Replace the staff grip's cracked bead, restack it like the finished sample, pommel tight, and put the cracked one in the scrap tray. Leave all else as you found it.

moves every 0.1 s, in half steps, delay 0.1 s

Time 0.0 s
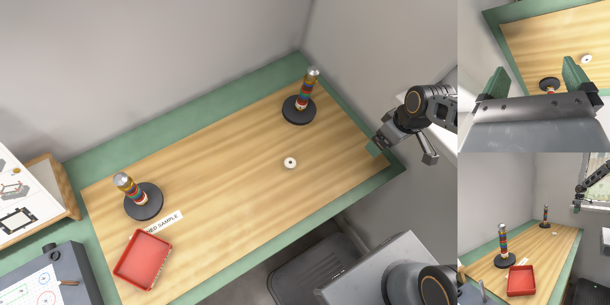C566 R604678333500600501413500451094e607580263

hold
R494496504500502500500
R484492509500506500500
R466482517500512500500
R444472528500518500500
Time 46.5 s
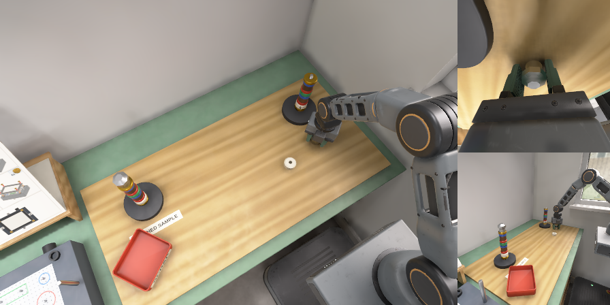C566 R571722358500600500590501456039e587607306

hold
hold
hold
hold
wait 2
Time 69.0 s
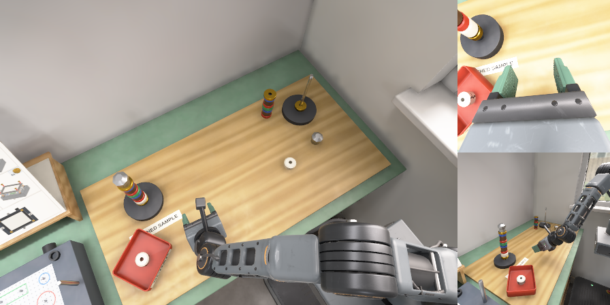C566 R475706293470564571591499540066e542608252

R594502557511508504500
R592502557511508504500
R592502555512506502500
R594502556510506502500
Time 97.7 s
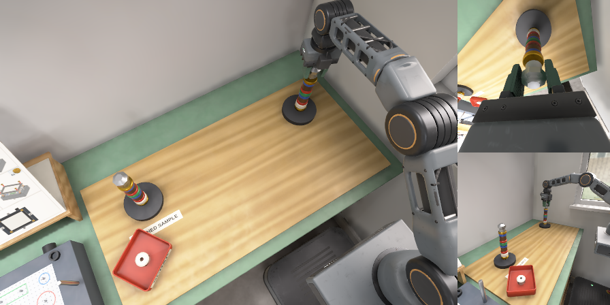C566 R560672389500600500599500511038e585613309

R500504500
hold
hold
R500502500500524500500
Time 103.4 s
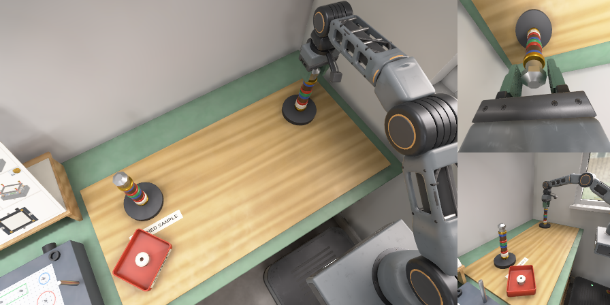C566 R560673389499600501413500451046e585613309

R500500500500386500500
R500500500500386500500
R500500500500386500500
R500500500500386500500
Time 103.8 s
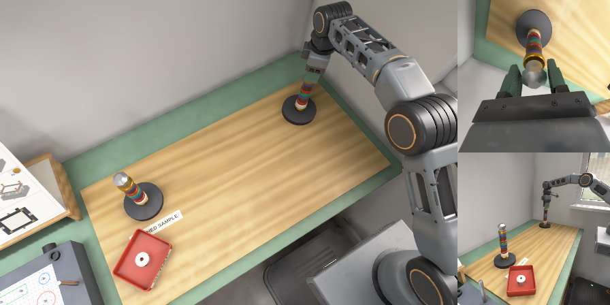C566 R560673389499600500479500402046e585613309

R501500498500386500500
R500500500500386500500
R500500500500386500500
R500500500500386500500
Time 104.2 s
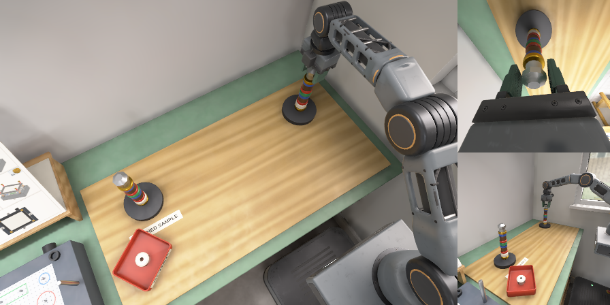C566 R560673389500600500558501419046e585613309

R500500500500386500500
R500500500500390500500
R500500500500406500500
R500500500500428500500
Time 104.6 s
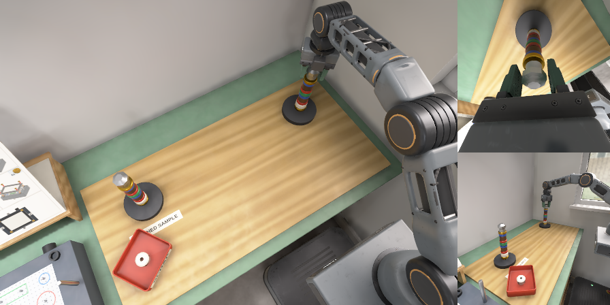C566 R560673389500600500597500477046e585613309

R500500500500460500500
R500500500
hold
R500500500500500500488
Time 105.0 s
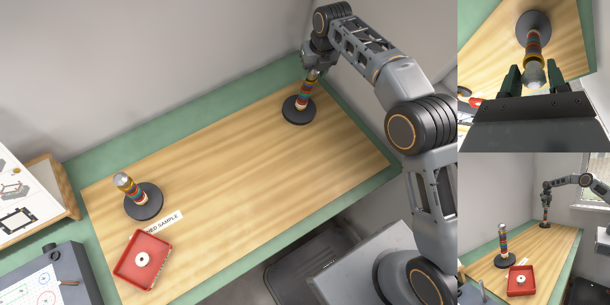C566 R560673389500600500599500511046e585613309

hold
hold
hold
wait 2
R500500500500504500494
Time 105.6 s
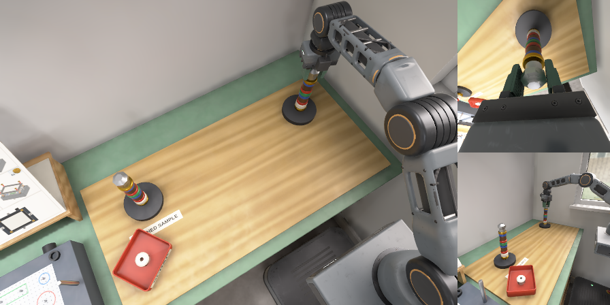C566 R560673389500600500599500511039e585613309

R500500500500526500500
R500500500500554500500
R500500500500584500500
R500500500500604500500
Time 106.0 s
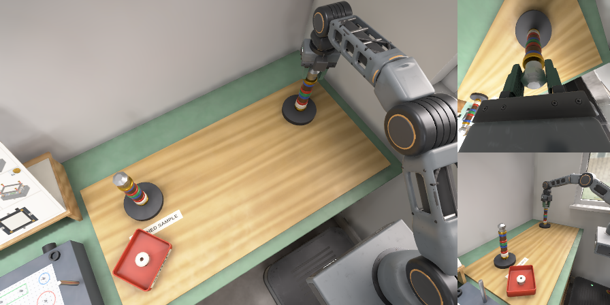C566 R560673389500600500600500492039e585613309

R500500500500612500500
R500500500500614500500
R500500500500614500500
R500500500500614500500
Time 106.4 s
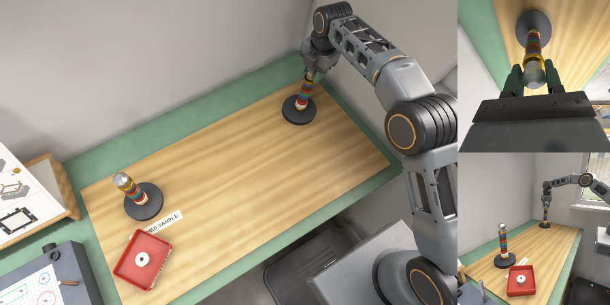C566 R560673389500600500564500424039e585613309

R500500500500612500500
R500500500501614498500
R499500502501616498500
R499500502500614500500
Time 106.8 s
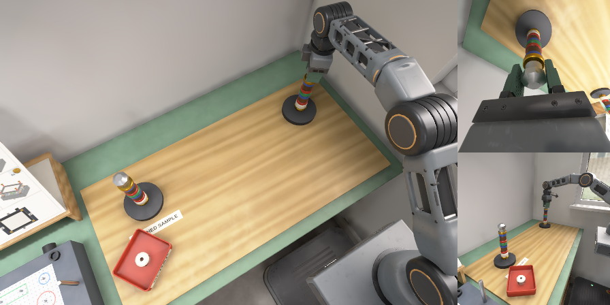C566 R560674389499600500476500403039e585613309

R499500502501614498500
R499500502501614498500
R499500502501614498500
R499500502501614498500
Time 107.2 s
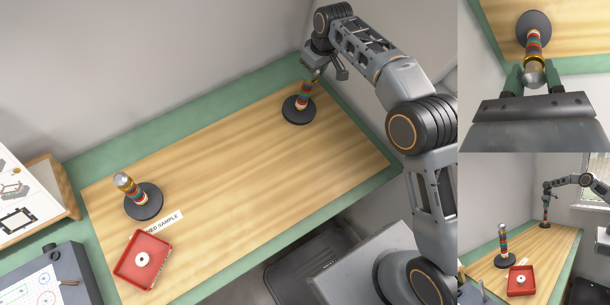C566 R560674389499600501412500453039e585613309

R499500502501614498500
R499500502500614500500
R499500502498614499500
R499500502498614499500
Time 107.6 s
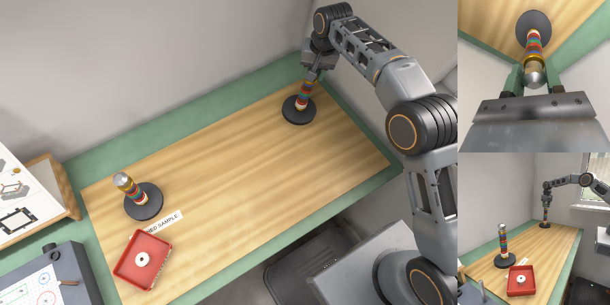C566 R560674389499600501406499533039e585612309

R500500500500614500500
R502500501498614499500
R502500501498614499500
R502500501498614499500
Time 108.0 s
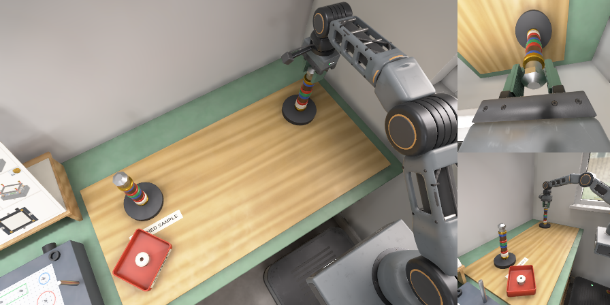C566 R560674389499600501462499593039e585612309

R500500500498614499500
R500500500500614500500
R500500500500614500500
R500500500500610500500
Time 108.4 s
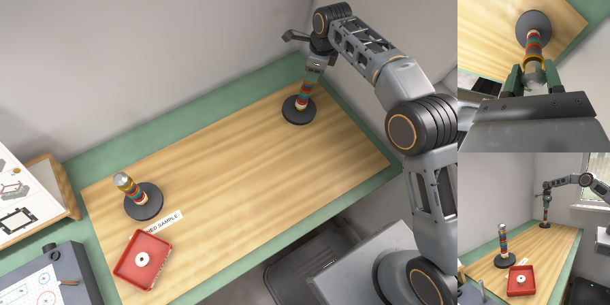C566 R560674389500600501534499594039e585612309

R500500500500594500500
R500500500500570500500
R500500500500540500500
hold
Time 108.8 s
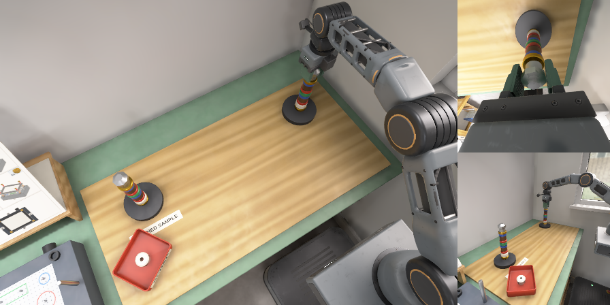C566 R560674389500600501586500552039e585613309

hold
hold
R500500500500500500510
R500500500500500500508
hold
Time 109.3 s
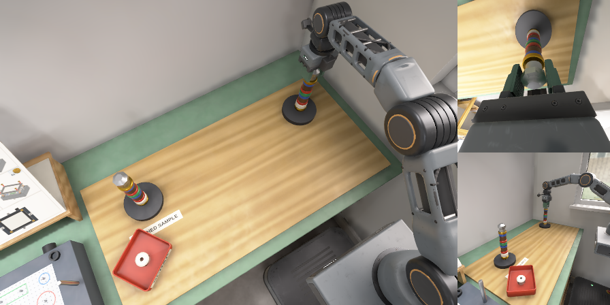C566 R560674389500600501589500546039e585613309

hold
R500500500500486500500
R500498500500460500500
R500498500500432500500
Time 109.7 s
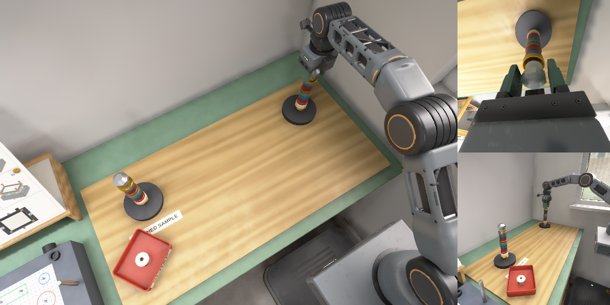C566 R560674389500600501585500553047e585613309

R500500500500406500500
R500500500500392500500
R500500500498386499500
R500500500498386499500
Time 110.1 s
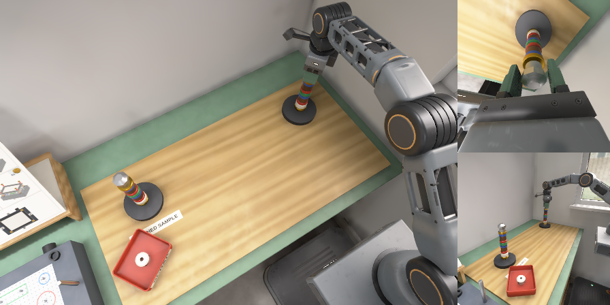C566 R560674389500600501531499595047e585613309

R500500500499386502500
R501500498499386502500
R503500499500386500500
R500500500500386500500
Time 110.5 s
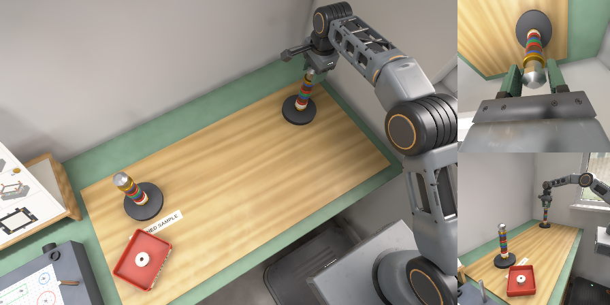C566 R560674389500600500451499587047e585613309

R499500502500386500500
R500500500500384500500
R500500500500386500500
R500500500500388500500
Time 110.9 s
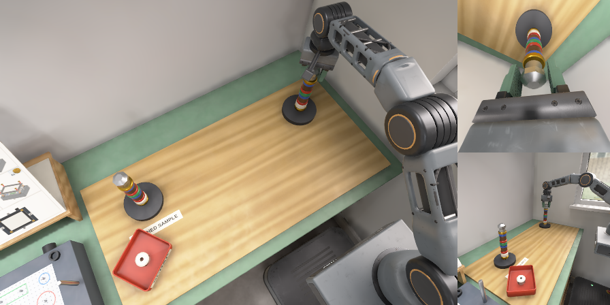C566 R560674389500600501402500521047e585613309

R500500500500386500500
R500500500500386500500
R500498500500384500500
R500500500500386500500
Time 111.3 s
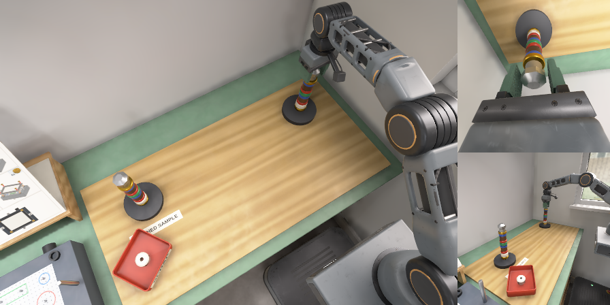C566 R560674389500600501419500442047e585613309

R500500500500386500500
R500500500500386500500
R500500500500386500500
R500500500500386500500
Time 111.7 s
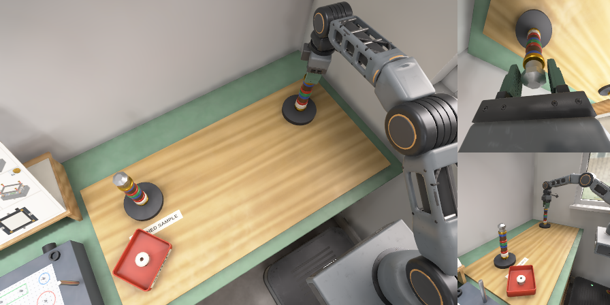C566 R560674389499600501489501401047e585613309

R500500500500386500500
R500500500500386500500
R500500500500386500500
R500500500500386500500
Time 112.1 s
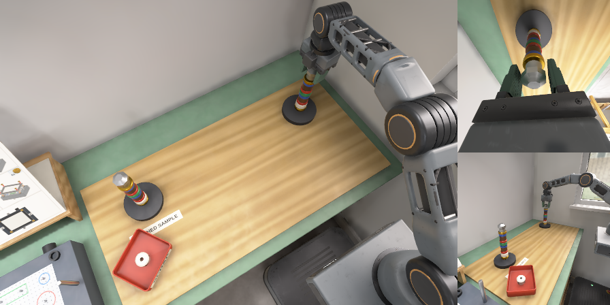C566 R560674389499600500558501418047e585613309

R500500500500386500500
R500500500500396500500
R500500500500416500500
R500500500500444500500
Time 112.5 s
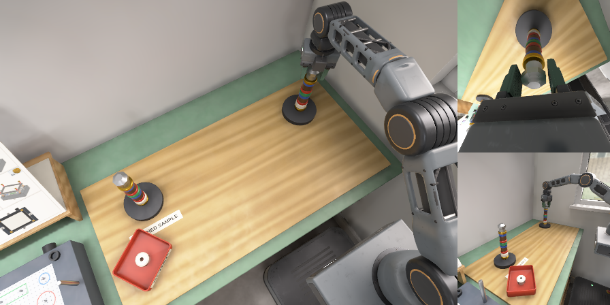C566 R560674389500600500600500494047e585613309

hold
R500500500500494500500
hold
R500500500500500500488
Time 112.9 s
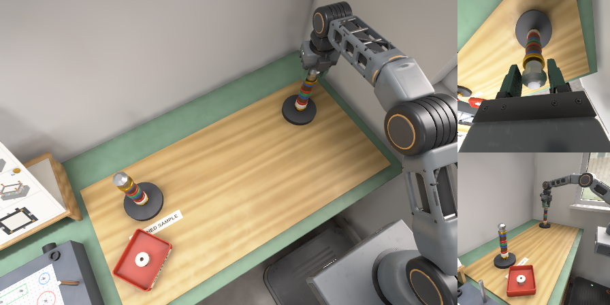C566 R560674389500600500599500512047e585613309

hold
hold
hold
hold
hold
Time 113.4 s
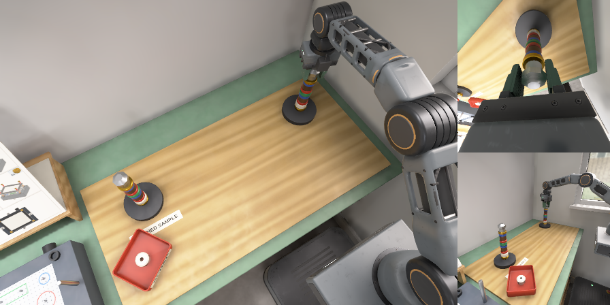C566 R560674389500600500599500511039e585613309

R500500500500514500493
R500500500500540500504
R500502500500568500500
R500502500500594500500
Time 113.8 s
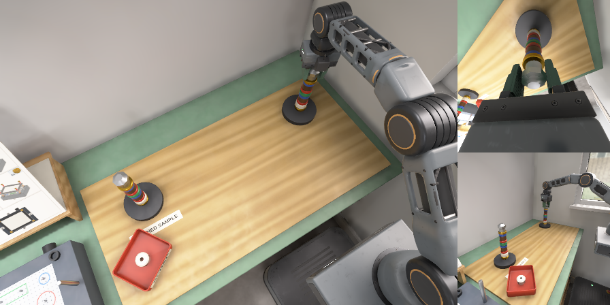C566 R560674389500600500600500498039e585613309

R500502500500608500500
R500502500500614500500
R500502500500614500500
R500502500500614500500
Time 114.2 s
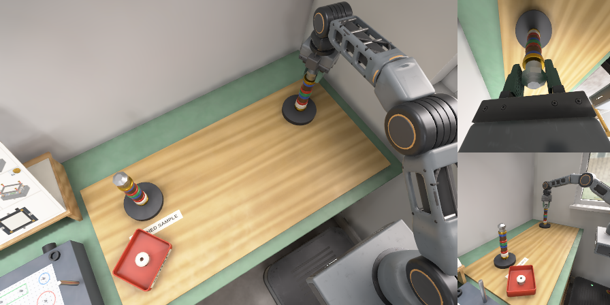C566 R560674389499600500572501431039e585613309

R500502500500614500500
R500502500500614500500
R500502500500614500500
R500502500500614500500
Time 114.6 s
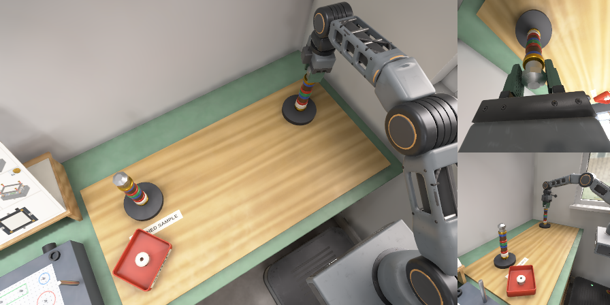C566 R560674389499600501497501400039e585613309

R499502502500614500500
R499502502500614500500
R499502502500614500500
R499502502500614500500
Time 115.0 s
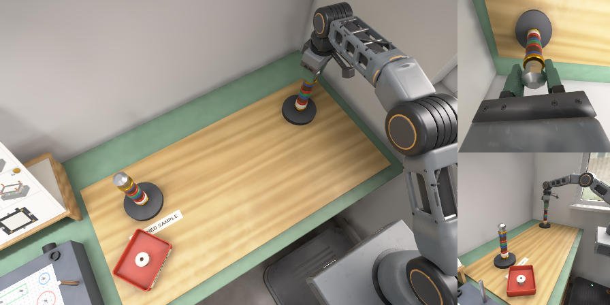C566 R560674389499600501424500435039e585613309

R499502502500614500500
R499502502500614500500
R499502502500612500500
R499502502500614500500
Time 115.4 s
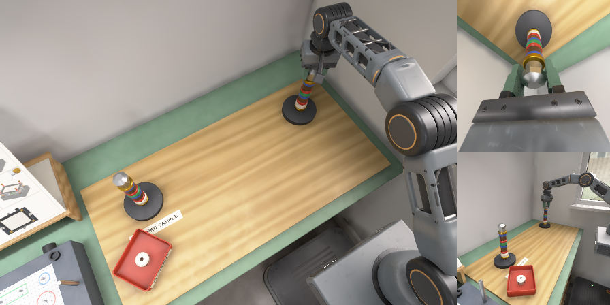C566 R560674389499600501401499513039e585613309

R499502502500616500500
R500502500500614500500
R500502500500614500500
R502502501500614500500
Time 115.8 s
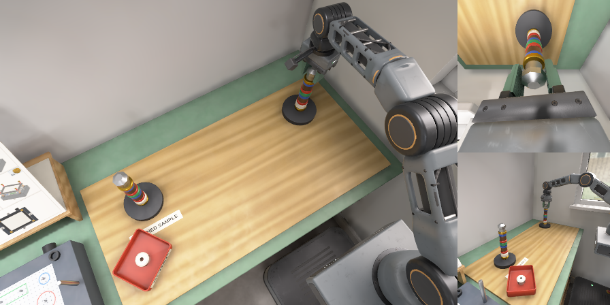C566 R560674389500600501443499582039e585612309

R502502501500614500500
R502502501500614500500
R500502500500614500500
R500502500500614500500
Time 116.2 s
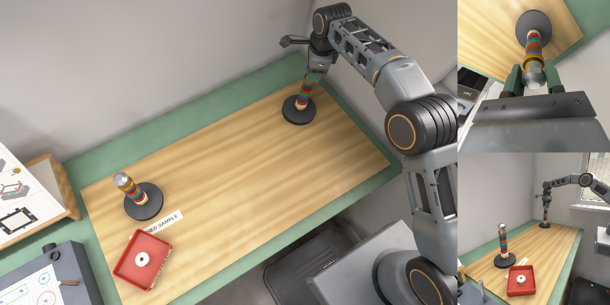C566 R560674389500600501523499597039e585613309

R500502500500602500500
R500502500500584500500
R500502500500556500500
R500500500500526500500
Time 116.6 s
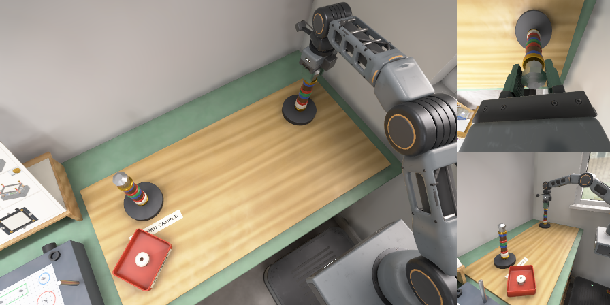C566 R560674389500600501579500562039e585613309

hold
hold
R500500500500500500510
R500500500500500500508
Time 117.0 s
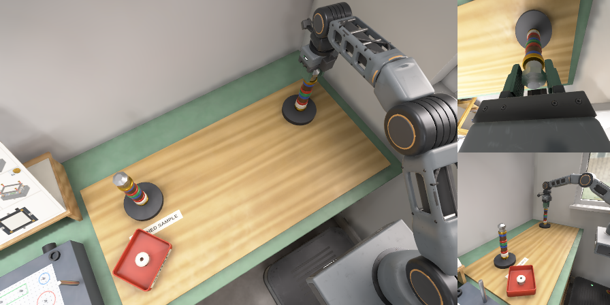C566 R560674389500600501589500546039e585613309

hold
hold
R500500500500494500500
R500500500500472500500
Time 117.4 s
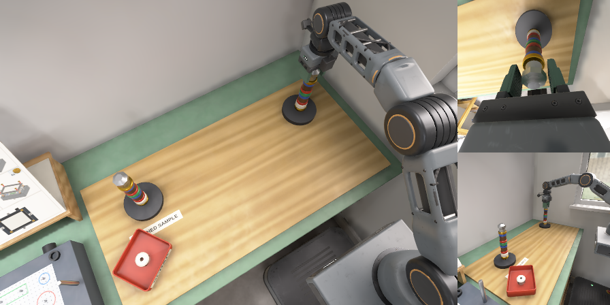C566 R560674389500600500589500546047e585613309

R500500500500448500500
R500498500500418500500
R500498500500398500500
R500500500500388500500
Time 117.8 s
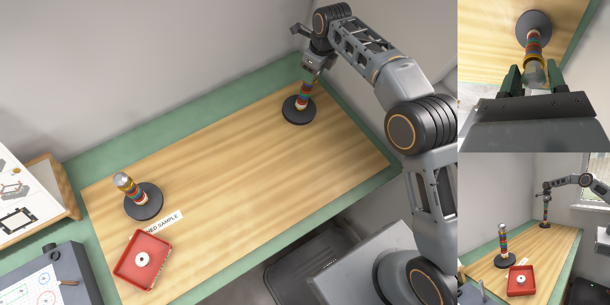C566 R560674389500600501559500581047e585613309

R500500500500386500500
R500500500500386500500
R500500500500386500500
R502500501498386499500
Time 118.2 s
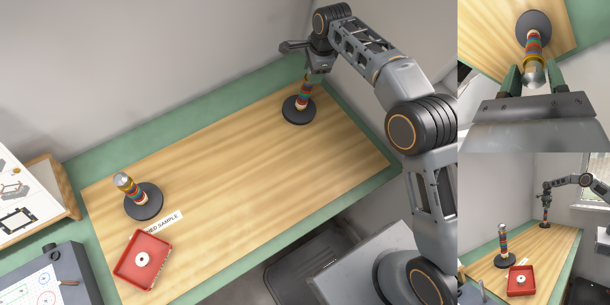C566 R560674389500600501480499598047e585613309

R502500501498386499500
R500500500499384502500
R500500500499386502500
R500500500500386500500
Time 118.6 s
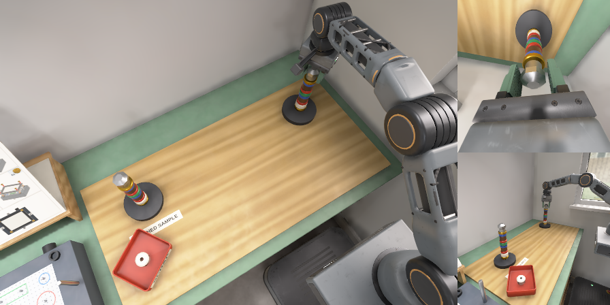C566 R560674389500600500420499559047e585613309

R500500500500388500500
R498500499500386500500
R500500500500386500500
R500500500500386500500
